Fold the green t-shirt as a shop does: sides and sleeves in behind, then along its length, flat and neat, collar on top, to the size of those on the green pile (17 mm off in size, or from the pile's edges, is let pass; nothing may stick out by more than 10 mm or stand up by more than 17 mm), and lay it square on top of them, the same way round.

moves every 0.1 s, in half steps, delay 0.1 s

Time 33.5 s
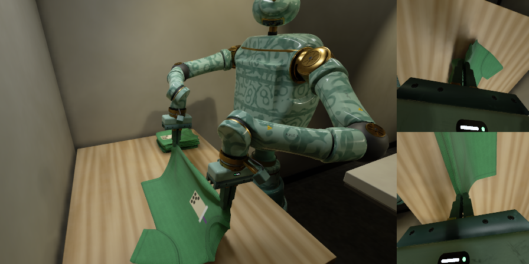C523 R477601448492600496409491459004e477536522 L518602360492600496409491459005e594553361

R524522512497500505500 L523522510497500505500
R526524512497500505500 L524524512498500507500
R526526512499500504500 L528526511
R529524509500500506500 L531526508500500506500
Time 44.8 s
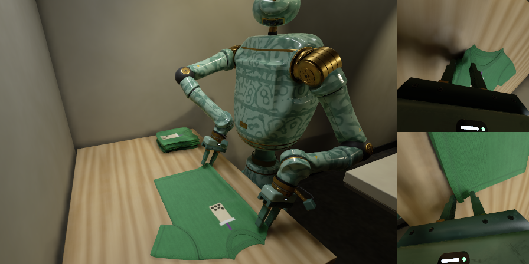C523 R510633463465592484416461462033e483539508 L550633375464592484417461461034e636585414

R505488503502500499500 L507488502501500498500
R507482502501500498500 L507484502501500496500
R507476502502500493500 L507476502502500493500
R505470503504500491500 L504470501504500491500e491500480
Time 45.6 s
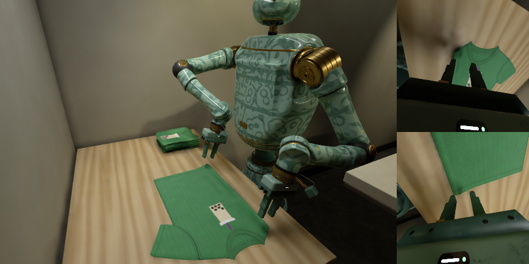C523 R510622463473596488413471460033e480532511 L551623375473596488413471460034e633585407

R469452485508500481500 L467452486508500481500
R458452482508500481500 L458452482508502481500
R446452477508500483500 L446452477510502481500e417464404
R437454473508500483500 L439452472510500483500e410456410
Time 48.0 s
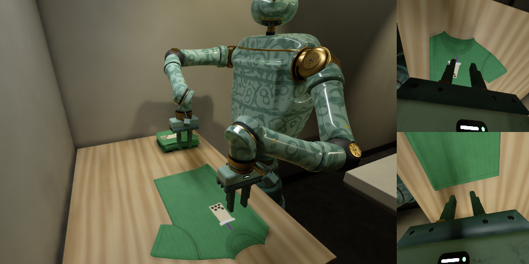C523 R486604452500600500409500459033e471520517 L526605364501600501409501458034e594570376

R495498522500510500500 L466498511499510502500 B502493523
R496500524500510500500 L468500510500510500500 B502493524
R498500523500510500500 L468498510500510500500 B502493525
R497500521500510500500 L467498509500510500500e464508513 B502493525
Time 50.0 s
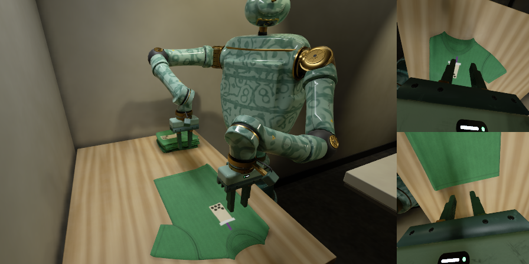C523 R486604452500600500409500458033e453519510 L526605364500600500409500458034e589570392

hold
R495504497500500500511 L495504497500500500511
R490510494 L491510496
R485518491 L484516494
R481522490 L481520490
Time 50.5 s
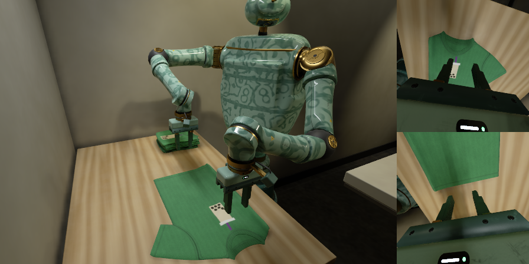C523 R484606451500600500409500459044e453520509 L525607364501600500409501458045e587571393

R479526489 L480526489
R478530487 L479530489
R476534486 L478534487
R476538486 L476538488
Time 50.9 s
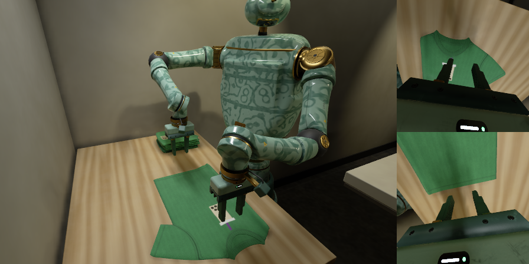C523 R480612448500600500409500459044e454525508 L520612361501600500409501458045e582570395

R479540489 L479540489
R481542490 L481542490
R483542492 L485542491
R488544493 L488542493499500502500
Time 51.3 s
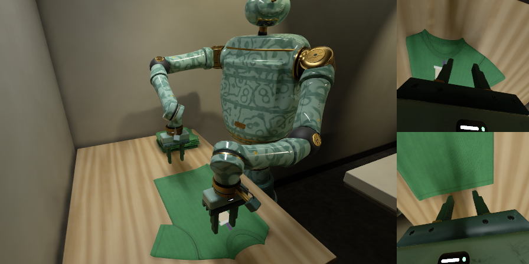C523 R475621446501600500409501458044e456531506 L516621359501600500409501458045e577569396

R490542494 L491542496
R493540496 L493540498
R496534499 L496534499
R498530499 L496530499
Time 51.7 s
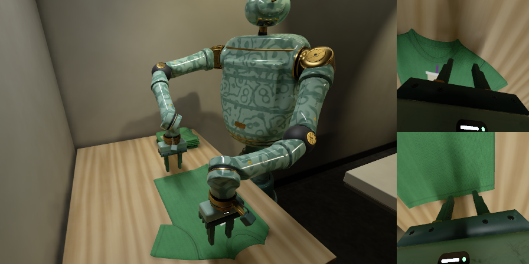C523 R473628445501600500409501459044e457535505 L515629358500600500409500458045e575569397

R500524500 L498524499
R500518500 L500518500
hold
R500502500500498500500
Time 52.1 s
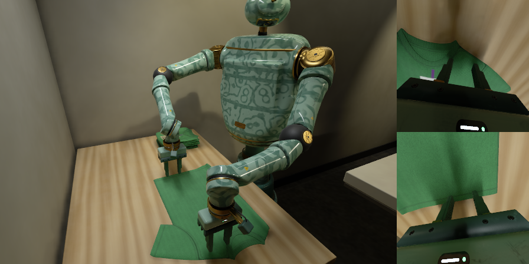C523 R473634445500600500409500459044e459539504 L514634357500600500409500458045e573568398

L500500500
hold
hold
hold
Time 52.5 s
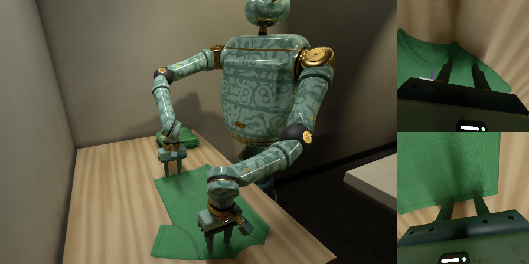C523 R473634444501600500409501458044e459539504 L514635357500600500409500458045e573568398

R501504502 L501504502
R501510502 L501510502
R502514499 L500512500
R502512499 L500512500
R502512501 L500514500
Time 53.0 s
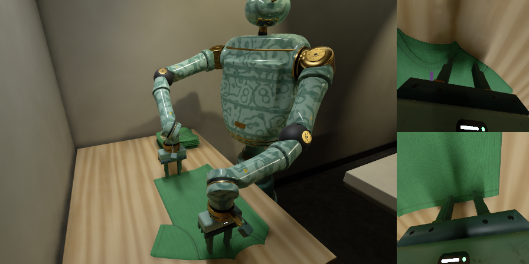C523 R473636444501600500409501458044e460541503 L514637357500600500409500458045e572568398

R501512502 L501512502
R498510501 L501510502
L502508501
hold
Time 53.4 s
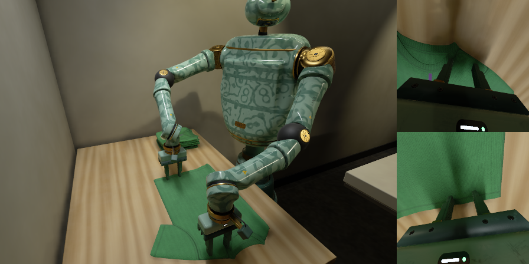C523 R473638444500600500409500458044e460542503 L514638357500600500409500458045e571568398

R501506502
L501506502
hold
R498504501
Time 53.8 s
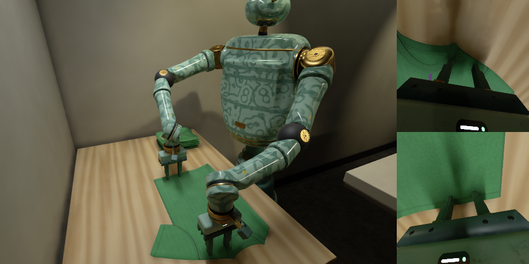C523 R473638444501600500409501458044e460542503 L514638357500600500409500458044e571568398

hold
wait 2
R501504502501500502495 L502506501501500502494
R502504501 L505506503
R505504503500500500496 L505506503500498500494
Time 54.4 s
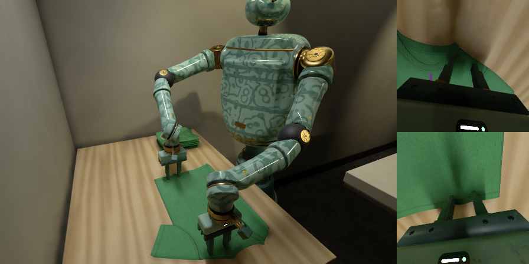C523 R473638444500600500409500458039e460542503 L514638358500600500409500458039e572568398

R505504505 L507506502
R505506505500500500495 L505506503500500500496
R505504505 L507506504
R505504503500500500496 L507506502500500500496
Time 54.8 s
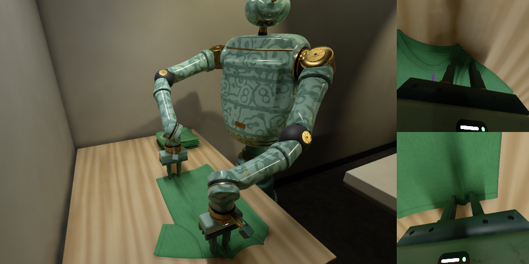C523 R474638445500600500409500458030e460542503 L515638358500600500409500458030e573569398

R507506502 L507506504
R507506502500500500496 L507506502502500499496
R507504504 L509506504
R505504505500500500495 L509506502500500500496
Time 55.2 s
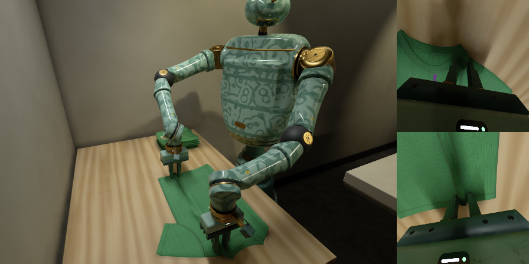C523 R475638445500600500409500458022e460541503 L516638358500600500409500458022e574570398

R505504505 L509506504
R505506505500500500496 L507506502500500500496
R507506504 L509506502
R507504504501500498496 L509506502500500500496
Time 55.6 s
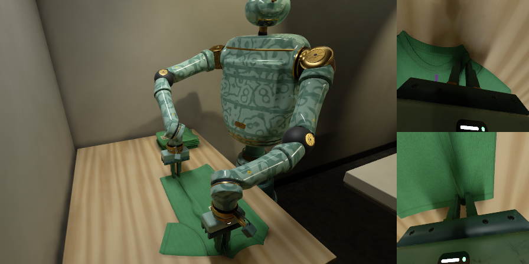C523 R476638446499600499409499458013e460541503 L517638359500600500409500458014e576571398

L509506504
R505506503500500500495 L507506504500500500495
R507506504500500500495 L509506504502500499495
hold
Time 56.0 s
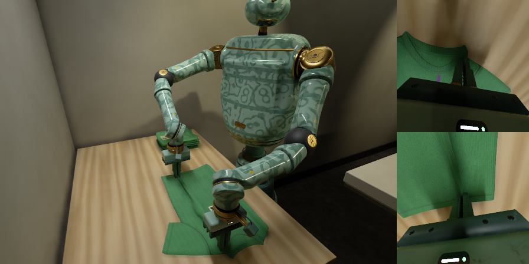C523 R477638446500600500409500458004e460541504 L518638359499600500409499458004e578572398

R505504503
hold
R503506503500500500490 L504506501499500498490
hold
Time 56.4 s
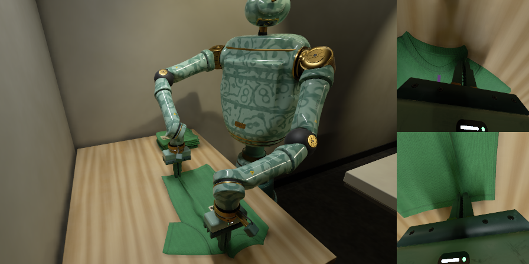C523 R477638446500600500409500458003e459541504 L518638359499600500409500458004e578572398

hold
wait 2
R503498503 L506500500
R503492505503500497500 L508494500
R503486505 L510486499500498500500
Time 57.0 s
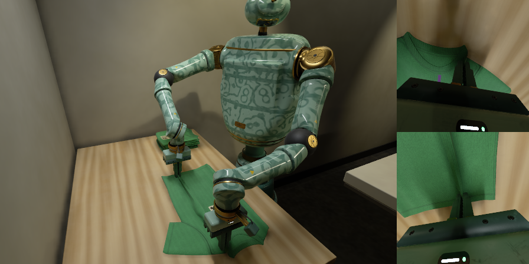C523 R478637447500600500409500458003e459541504 L518638360500600500409500458004e578572398

R505480505 L509480502
R510478506 L510476506
R512478505 L512476505
R514478507 L516476506
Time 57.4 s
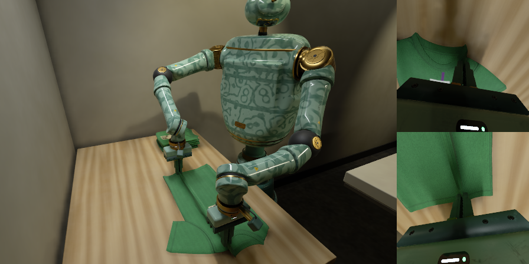C523 R479633448501600501409501458003e458539504 L520634360500600500410500457004e581573398

R517476508 L518476506
R517474508 L517472508
R519474510 L519470510
R521476509 L521470511
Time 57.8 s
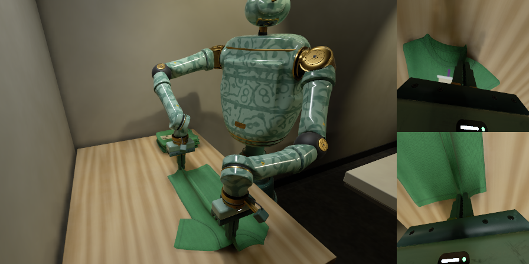C523 R482628449501600501409501458003e457536505 L523629361500600500410499457004e586575398

R521476509 L523470510
R521476511 L526472512
R523476510 L526470512
R523476510 L528468513
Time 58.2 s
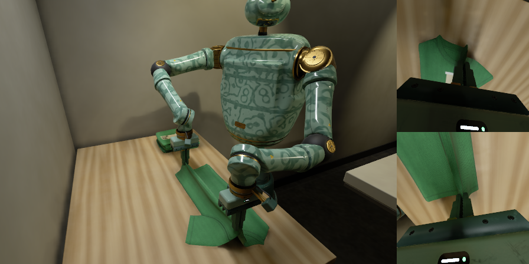C523 R486623451501600501409501458003e456532506 L528623364500600500409499458004e591576397

R523476510 L528468513
R524476512 L528468513
R524474512 L528468513
R523476510 L530468513
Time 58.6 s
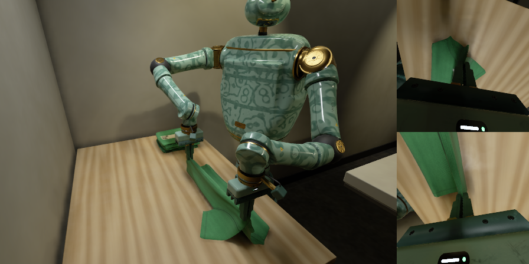C523 R492618454501600501409501458003e455529506 L534615367500600499410499457004e599576395

R521480509 L531470515
R521482509 L531472515
R519482508 L529472515
R519482508 L529470515e539470473
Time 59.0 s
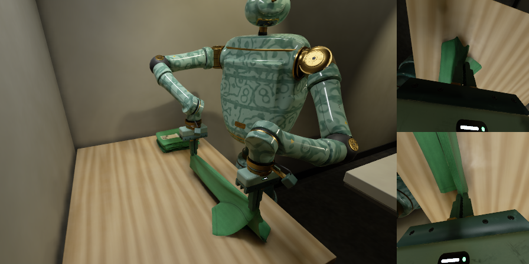C523 R495614455500600501409501458003e455527506 L540610369500600499409499457004e605574393

R519484508 L529472515
R517484508 L528472513
R517484508 L529474515
R514484507 L528476513
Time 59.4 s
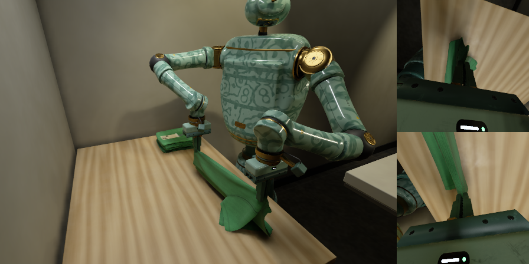C523 R499611457500600501409501458003e455525506 L546604372500600499410499457004e613569389

R516486506 L526478514
R514488505 L524480512
R514488505 L524480512
R512488505 L521482511
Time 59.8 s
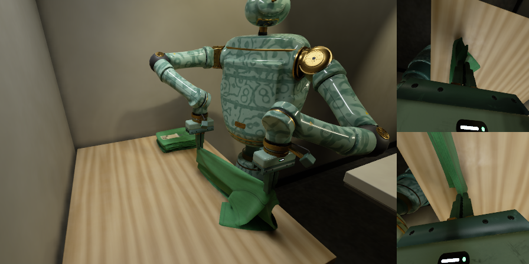C523 R502608458500600501409501458003e455524505 L551600375500600500410500457004e619564386

R512490505 L521484511
R512492505 L519486510
R509492504 L517488510
R507492502 L515488509
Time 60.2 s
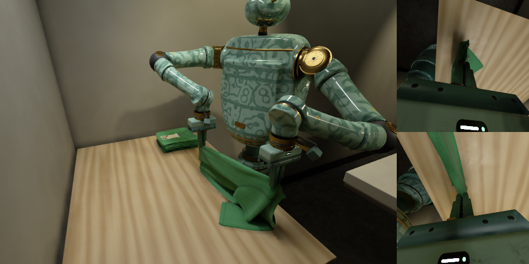C523 R504606459501600501409501458003e456523505 L555596377500600500410500457004e624561385

R507492502 L512490507
L507494504
hold
hold
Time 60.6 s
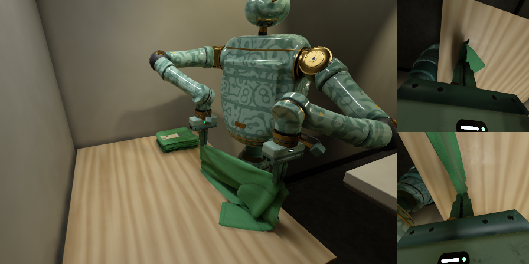C523 R505605459500600501409501458003e456522504 L557595378500600500410500457004e627559384

hold
hold
hold
hold
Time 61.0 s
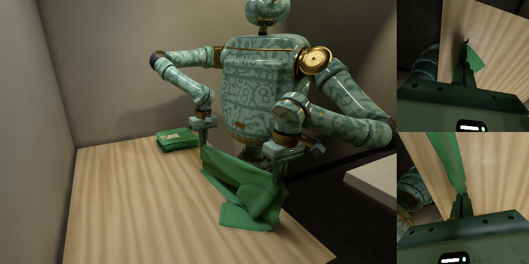C523 R505605459501600501409501458003e456522504 L557595378500600500410500457004e627559384

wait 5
R468510490502500493500 L438520469504502493500
R441524478505500486500 L381544440509502485500
R429542475508500481500 L373570440509502479500
R445552481507500480500 L408588458505500480500
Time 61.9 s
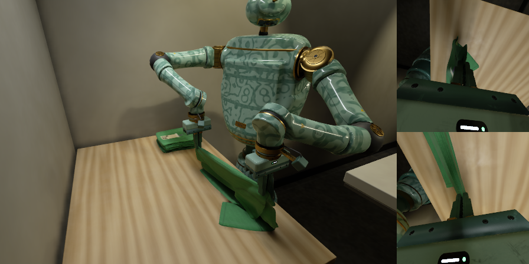C523 R496610455509600505410510458003e454525508 L539603369510599506410511458004e603562384

R470548489506500482500 L453586477504500484500
R486538493505500486500 L477572490503500489500
R493524498 L489546497500500494500
R496512499 L493522498
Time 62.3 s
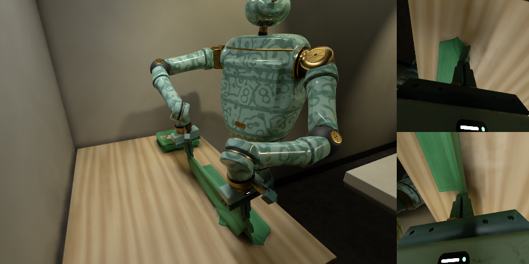C523 R492618453519598508411521459003e455531508 L533618366519598510411521459004e589567389

L498506501
hold
hold
hold
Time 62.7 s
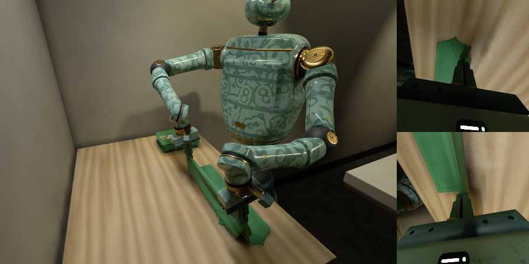C523 R491619453519598508411520459003e455532508 L532619366519598509411521459004e587568390

hold
hold
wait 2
R496512499506500490500 L497512497
R488526495510500481500 L490524494
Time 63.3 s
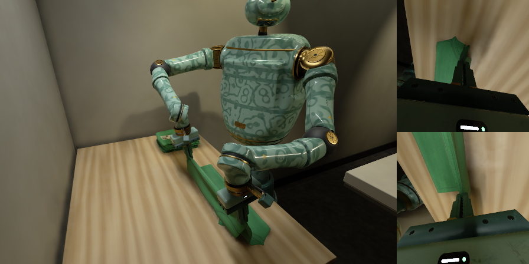C523 R491619453519598509411521459003e455532508 L532619365519598509411521459004e587568390

R473538491510500477500 L474536488499500498500
R461542483509500479500 L460540481499500496500
R459544484508500483500 L456542481501500496500
R465540486507500486500 L460538481
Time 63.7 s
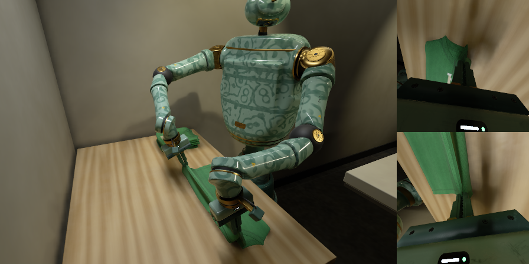C523 R485627450534593516416538461003e458539505 L526627363521597511412524459004e579567393

R477532490504500491500 L470532487499500498500
R486524493503500495500 L481522490
R491514498 L490512494
R496506499 L495506495
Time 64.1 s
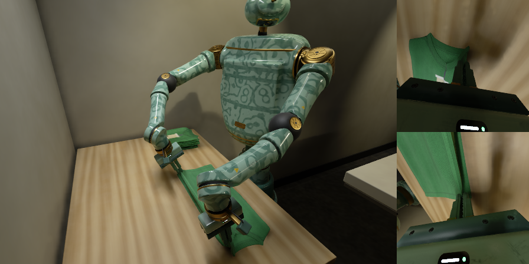C523 R480633448540590519419545462003e463545500 L521633360523597511412525459004e563558397

R498502501 L498502499498502501500
hold
hold
hold
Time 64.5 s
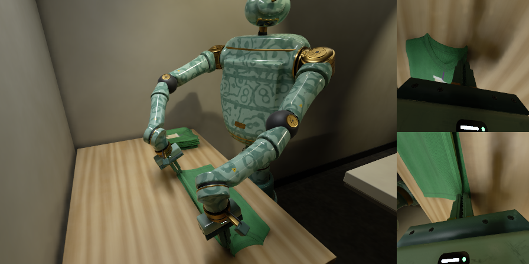C523 R480634448540590519419544462003e464546499 L520634360522597510412524459004e561557397

R500498500
L500498500
R499496496 L498498501500498500500
R497496495498500501511 L494498502500498500511
R497496497 L494498500
R496496499500500500521 L494496500500500500509
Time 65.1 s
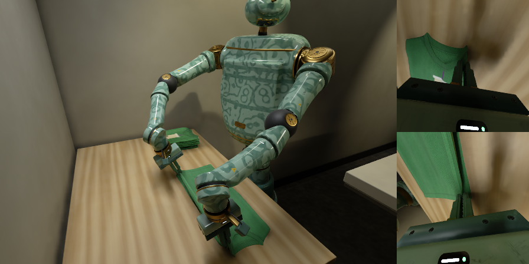C523 R480633447540590518418544462014e464546499 L519634360522597510412524459015e558555398

R496496499 L496496499
R498496499500500500509 L496496499501500502509e481482507
R498494499499500502500 L496496499499500502500e499500498
R496492499497500505500 L496492499e520518491
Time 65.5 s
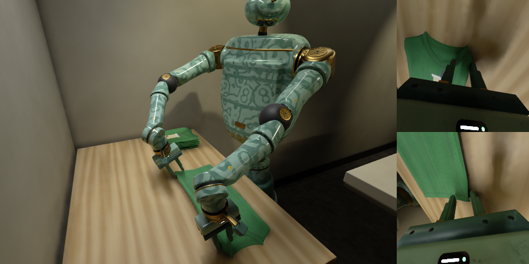C523 R479633447540590518419544462033e464546499 L518634359522597511412524459033e555552399

R495488497498500507500 L496488499499500502500e528522487
R495482497498500507500 L495482497499500504500e528520487
R495474497496500507500 L495472497497500505500
R496466499494500510500 L498466499498500507500
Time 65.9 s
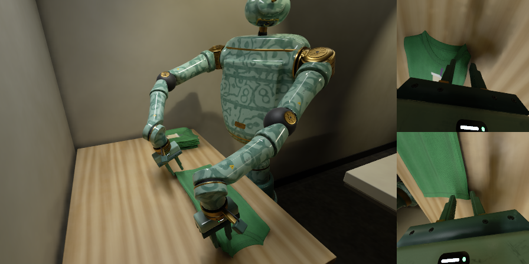C523 R478631446536592517417540461033e462543500 L517631359520598510412522458033e560555397

R502460501493500514500 L502460501498500507500
R507454502492500517500 L507454502496500509500
R514448507490500519500 L514450507495500512500
R519444510491500521500 L521444509495500512500
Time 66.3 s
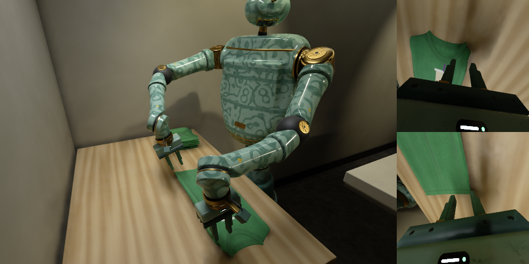C523 R478622447526596511413528459033e457534505 L517622359514599506410515458033e573563393

R526442512490500523500 L528442511495500512500
R528442513491500521500 L528442513497500511500
R528444513490500519500 L529446515498500509500
R526452512494500516500 L526452514498498509500
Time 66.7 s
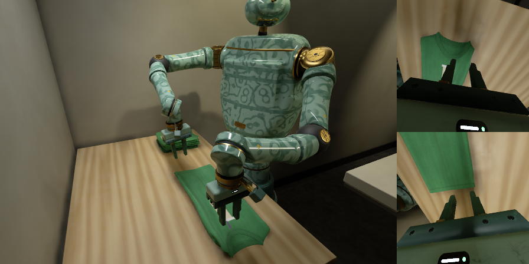C523 R482611449511599505410512458033e454525508 L522612361506600502410506458033e583566390

R521464509495500514500 L521464511498500507500
R516474506496500509500 L514476507499500504500
R507486504497500505500 L507488504501500502500
hold
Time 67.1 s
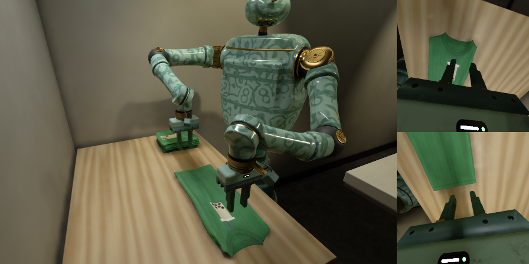C523 R486603451501600500409501458033e454518509 L526604363500600500410500457033e591566388

hold
hold
R502500499
hold
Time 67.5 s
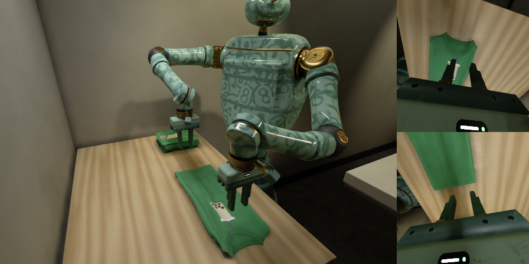C523 R486603451500600500409500458033e453518509 L526603363500600500410500457033e592566387

Le507486488
Le514468476
L500498500e519456468
Le517454469
